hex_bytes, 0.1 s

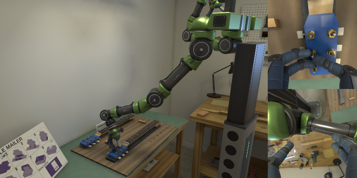R 603 -75 1617, 10 98 -15, -72 17 68, 90, tips 0 -54 146, 12 53 147, -12 53 147. L -123 760 1230, -1 100 1, 72 2 -69, 0, tips 0 9 128, 12 -12 132, -12 0 126. Base. Camera 1672, 0 27 96, 100 -1 0

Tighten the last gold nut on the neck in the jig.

80080080080080080048F8008008008008008008008008008007FB7FF80C80A820FFF800800800800800800800800800800800800
